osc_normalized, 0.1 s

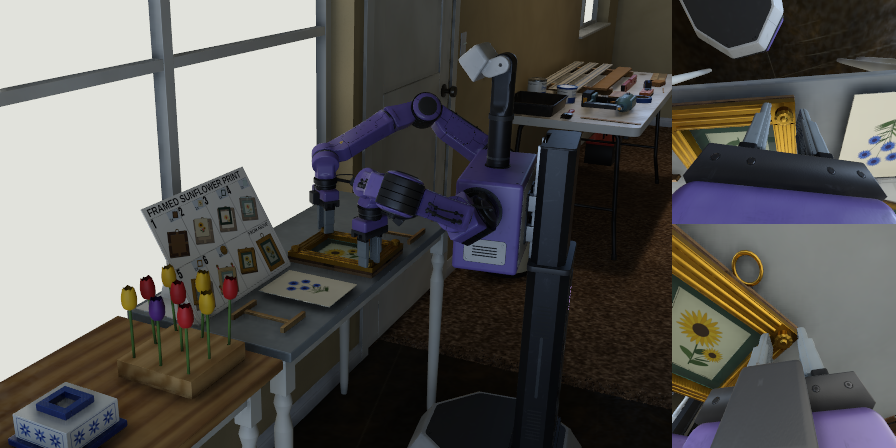R 547 -16 44, 0 0 -100, 69 -72 0, 37. L 346 192 45, 0 0 -100, 39 92 0, 37. Base. Camera -248 2170 881, 31 -89 -34, -94 -33 0

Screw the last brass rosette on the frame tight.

[0.000, 0.001, 0.016, 0.000, 0.000, 0.069, 0.21, 0.001, 0.001, 0.022, 0.000, 0.000, 0.069, 0.22, 0.000, 0.000, 0.000]
